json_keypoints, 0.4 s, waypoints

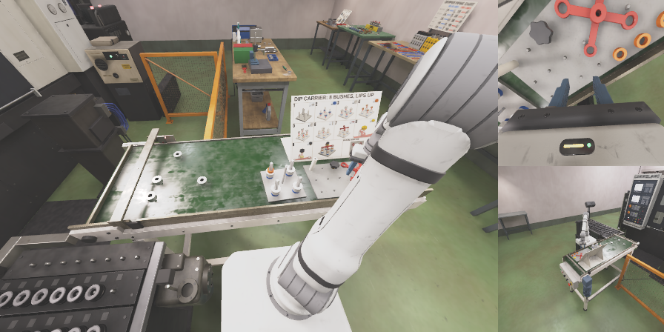R 372 -319 90, -1 1 -100, -52 -86 -1, 42. Base. Head -6 48. Camera 2 142 597, 66 -7 -74, -10 -100 0
{"arm": {"points": [372.9, -319.8, 209.6, 387.9, -292.0, 89.8, 355.9, -345.1, 89.4]}, "base": [0.0, 0.0, 0.000], "head": [-0.099, 0.839]}

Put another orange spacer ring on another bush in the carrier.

{"arm": {"points": [350.4, -409.4, 173.9, 369.2, -385.4, 53.7, 330.0, -433.3, 54.0]}}
